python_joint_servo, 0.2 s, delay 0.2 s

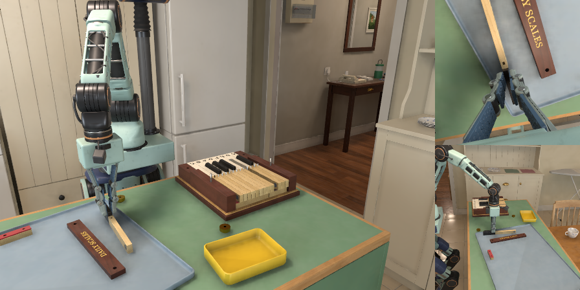R joints 28 25 3 102 -2 54 -23, 464 -202 48, -1 0 -100, 0 -100 0, 10. Torso joints 303. Base. Camera 1254 -379 472, -79 52 -32, 55 84 0
arm.servo_j([0.481, 0.432, 0.057, 1.782, -0.031, 0.941, -0.409])
arm.gripper.move(0.010)
torso.move(0.303)
base.move(0.000, 0.000, 0.000)

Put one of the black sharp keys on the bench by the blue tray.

arm.servo_j([0.480, 0.432, 0.056, 1.784, -0.030, 0.939, -0.401])
arm.gripper.move(0.023)
